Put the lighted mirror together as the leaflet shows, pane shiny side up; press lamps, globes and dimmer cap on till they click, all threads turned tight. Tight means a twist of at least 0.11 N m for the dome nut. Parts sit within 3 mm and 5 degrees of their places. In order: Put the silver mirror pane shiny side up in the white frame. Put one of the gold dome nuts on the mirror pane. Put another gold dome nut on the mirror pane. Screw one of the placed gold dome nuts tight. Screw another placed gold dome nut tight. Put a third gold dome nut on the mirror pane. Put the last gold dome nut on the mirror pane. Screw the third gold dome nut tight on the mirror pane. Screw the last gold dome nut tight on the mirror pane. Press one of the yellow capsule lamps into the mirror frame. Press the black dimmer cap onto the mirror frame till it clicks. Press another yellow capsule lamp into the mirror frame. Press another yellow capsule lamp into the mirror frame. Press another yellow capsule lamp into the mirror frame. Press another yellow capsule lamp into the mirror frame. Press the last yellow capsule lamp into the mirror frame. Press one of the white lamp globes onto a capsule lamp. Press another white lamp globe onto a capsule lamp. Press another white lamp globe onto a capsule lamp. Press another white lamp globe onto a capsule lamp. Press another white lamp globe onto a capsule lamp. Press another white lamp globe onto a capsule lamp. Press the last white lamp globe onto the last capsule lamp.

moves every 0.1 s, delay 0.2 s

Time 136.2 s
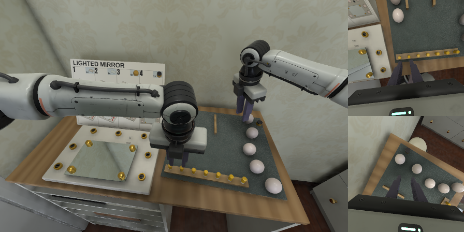C544 R578607361520598504521500402036e607545296 L508608306501599511599500486026e433531289 E489544

R549504514501498497500 L538506499502499499500
R544508513501498497500 L532512499
R529516508 L520517500
R515519504 L509517501
R505513501500500499500 L503510500501500499500
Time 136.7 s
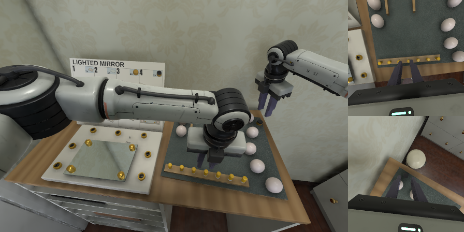C544 R602611368524597506523500403036e610545293 L526612306502599513599500488026e451533289 E489544

L500503500
R499500500
hold
hold
R499508500 L500506499500500501500
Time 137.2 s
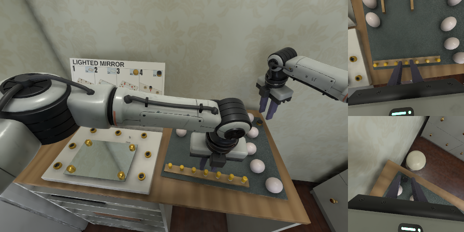C544 R603614368525597506523500403036e610546293 L527614306502599514599499488026e452535289 E489544

R498516499501501500500 L500512498
R499522499 L500517499
R500524499 L500519500
R499522500e496505502 L500516500
R500516501 L500511500
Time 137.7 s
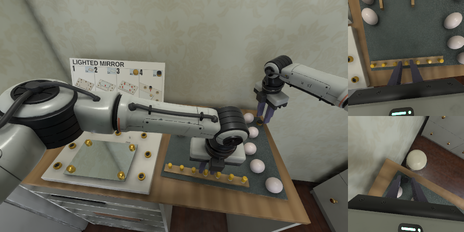C544 R603623368525597506522500402036e610549293 L527621305501599514599500488026e453539289 E489544

R500508500 L500506500500500500500
hold
hold
R500500500500500500464 L500499500500500500474
hold
L500500500
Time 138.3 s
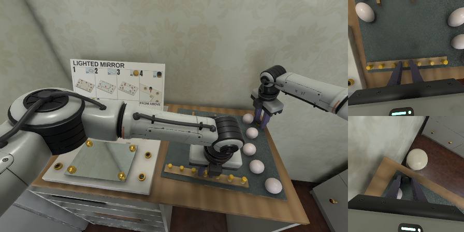C544 R603628368525597506522500402036e609551293 L527625305501599514599500488026e453541289 E489544

hold
hold
hold
hold
hold
R500488500 L500491500
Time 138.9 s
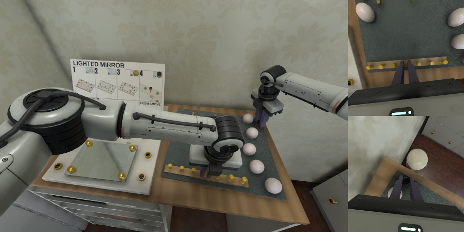C544 R603628368525597506522500403023e609551293 L527625305501599514599500488013e453541289 E489544

R500475500 L500480500
R498463500 L499468500
R495458499 L498461500
R488465498499497500500 L490464500
R479478497499493500500 L481473500e482483501
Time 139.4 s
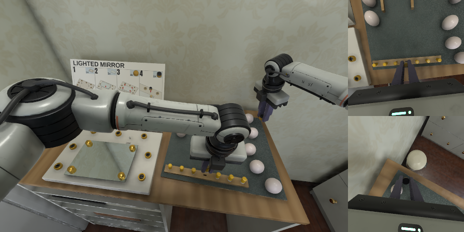C544 R602613368525597507522501403023e611546293 L527612305502599514599500488013e451535289 E489544

R467489496500489499500 L469484502499499500500e471487501
R458496494500485500500 L459493503e462493500
R452499493500483500500 L454498503e456495497
R449499492499483500500 L454499502500499501500e458498495
R448499492499483500500 L455499502e457498492
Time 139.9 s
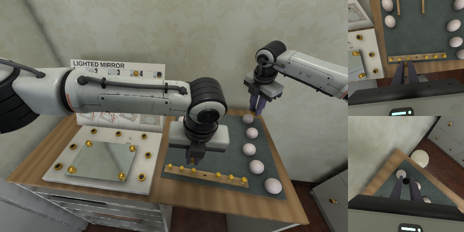C544 R583607365524596512544501410023e609545295 L509604306502599514599500488013e433528289 E489544

R448499493500483501500 L455499502
R449499493500483501500e484500511 L454499502
R449498493500482501500e482496512 L454499502499499500500
R448499492500482500500e480499512 L455500502
R448500492500483500500 L455500502500499501500
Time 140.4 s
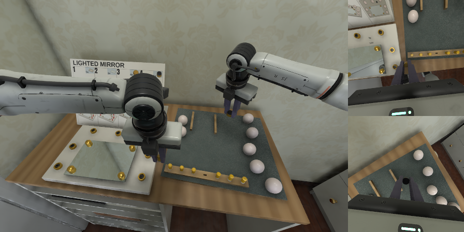C544 R554606361518596519571500430023e600545301 L483603307502599514599500490013e409528282 E489544

R448500492499483501500 L454499503
R448499492499483501500 L454499503
R448498492500483500500 L454499502500499500500
R448499492500483500500 L455499502
R448499492500483501500 L455499502e473499471
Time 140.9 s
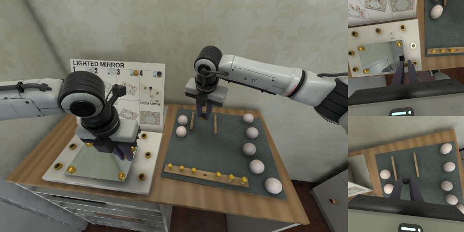C544 R525606356511597523590500457023e585546308 L458603308501599514600500491013e389529268 E489544

R448499492500483501500 L455499502499499501500
R448499492501482501500 L455498503
R448499492501482500500 L454499503
R448499492500483500500 L454499502
R448499492500483501500 L454499502500499500500
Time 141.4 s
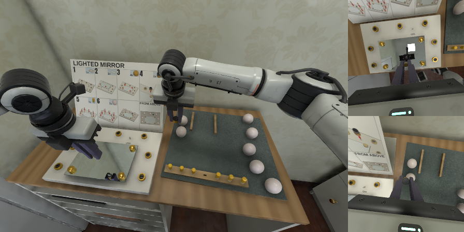C544 R499606352504597526599500486023e570546311 L435602310501599513600500492013e377530255 E489544

R448499491500483501500 L454499503
R448499491500483501500 L455499503500499501500
R449499491501483501500 L455500502e491500477
R452499492501483501500 L457502502e493500480
R461503494501485500500 L465509502501499500500e495504485
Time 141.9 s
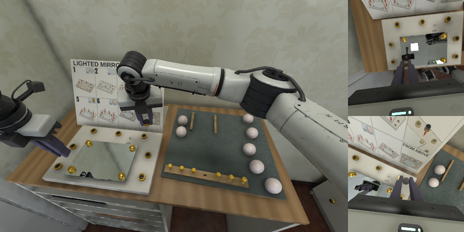C544 R467605347494597525597500522023e543544310 L407602311501599513600500493013e368532237 E489544

R471509496500489500500 L474519502
R482519497500494501500 L486524501
R490527498 L495525500
R496527499 L499522500
R498522500 L500518501
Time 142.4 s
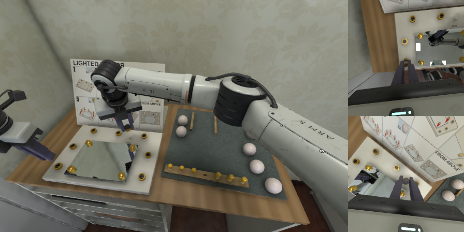C544 R453612344490597524592500539023e531547306 L395612311501599514600500494013e367535233 E489544

R500512500 L501510500
hold
hold
R500500500 L500500500
hold
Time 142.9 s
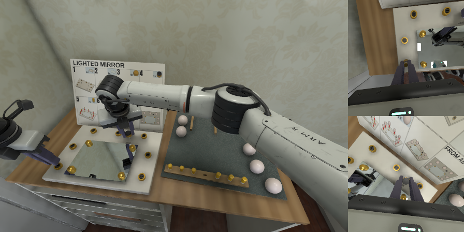C544 R452618344489597524592500539023e531550306 L395617312501599514600500494013e367537234 E489544

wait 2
R500504500
R499508499500500499500
R499509499
R500508500
R501506501
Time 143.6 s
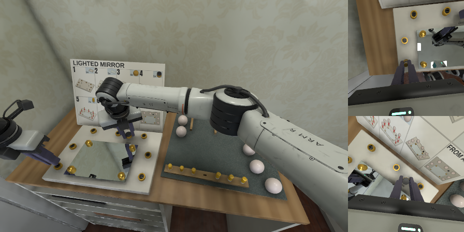C544 R452621344490597524592500539023e530551305 L395617312501599514600500494013e367537234 E489544

hold
hold
R501502501
R501498501
hold
R501500500
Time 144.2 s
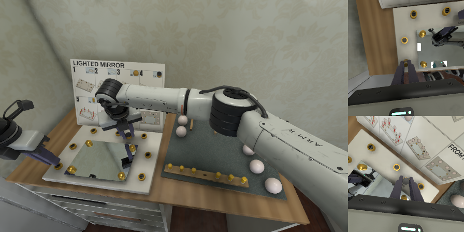C544 R452621344490597524592500539023e530551305 L395617312501599514600500494013e367537234 E489544

R500504500
R500506500
R500505500
hold
hold
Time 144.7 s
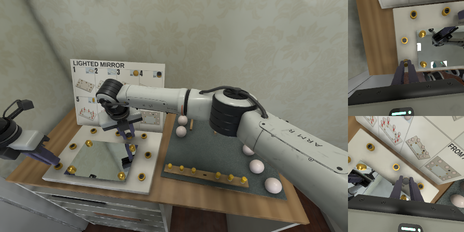C544 R452621344491597524592499539023e530552305 L395617312501599514600500494013e367537234 E489544

hold
R499504500
R499508500
R499510501
R499511501
R499511501
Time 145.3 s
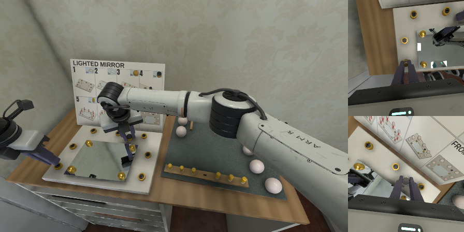C544 R452624344490597524592500539023e530553305 L395617312501599514600500494013e367537234 E489544

L499502501499500500500
hold
hold
R499508501
R499505501
